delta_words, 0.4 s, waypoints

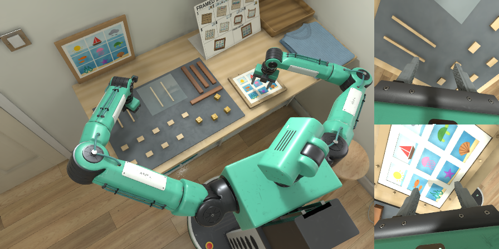R 417 1114 755, 0 100 0, 93 0 -37, 70. L -228 1058 554, 0 100 -1, 84 -1 -54, 70. Base. Camera 1188, 3 91 42, 100 -3 0

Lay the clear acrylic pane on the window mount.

R left 101 away 4 cw 9 L right 19 down 41 away 67 tipaway 1 cw 17 B500500500
